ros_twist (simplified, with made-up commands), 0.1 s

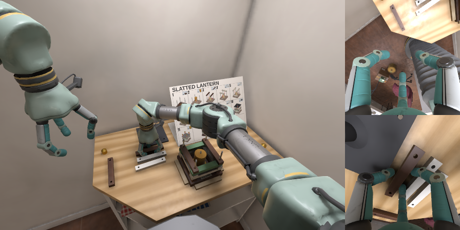R 592 -102 16, 0 0 -100, -100 2 0, 41, tips 0 -28 147, 25 14 147, -25 14 146. L 451 110 316, 0 0 -100, 0 -100 0, 63, tips 0 40 147, 35 -20 147, -34 -20 147. Base. Camera 108 -31 601, 74 -29 -61, -36 -93 0

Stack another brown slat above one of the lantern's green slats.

right_twist: {linear: {x: 0.000, y: 0.000, z: 0.000}, angular: {x: 0.00, y: 0.00, z: 0.00}}
right_gripper: {position: 0.034}
right_thumb: {thumb_x: 0.000, thumb_y: 0.055, thumb_z: -0.001}
right_index: {index_x: -0.044, index_y: -0.025, index_z: 0.000}
right_middle: {middle_x: 0.046, middle_y: -0.025, middle_z: 0.000}
left_twist: {linear: {x: 0.000, y: 0.000, z: 0.000}, angular: {x: 0.00, y: 0.00, z: 0.00}}
left_gripper: {position: 0.064}
left_thumb: {thumb_x: 0.000, thumb_y: 0.000, thumb_z: 0.000}
left_index: {index_x: 0.000, index_y: 0.000, index_z: 0.000}
left_middle: {middle_x: 0.000, middle_y: 0.000, middle_z: 0.000}
cmd_vel: {linear: {x: 0.000, y: 0.000}, angular: {z: 0.00}}
